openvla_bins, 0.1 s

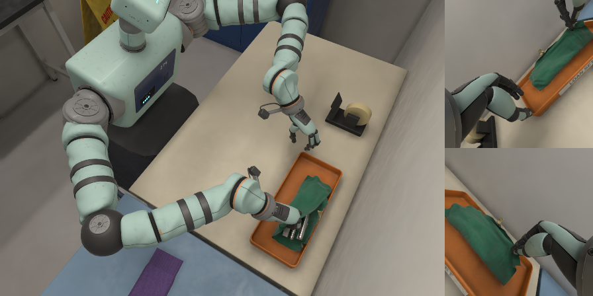R 172 188 821, 23 46 86, 92 20 -35, 0, tips 9 40 104, 15 39 104, 1 42 107. L 227 -14 923, 4 58 81, -80 -46 37, 30, tips 13 -18 105, 18 -60 105, 4 -61 105. Base. Camera 883, -1 -52 -85

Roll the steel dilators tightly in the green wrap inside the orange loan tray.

123 125 130 130 127 126 0 128 128 128 128 128 128 128 128 128 128 128 128 128 128 128 95 128 128 128 128 128 128 128 128 128 128 128 128
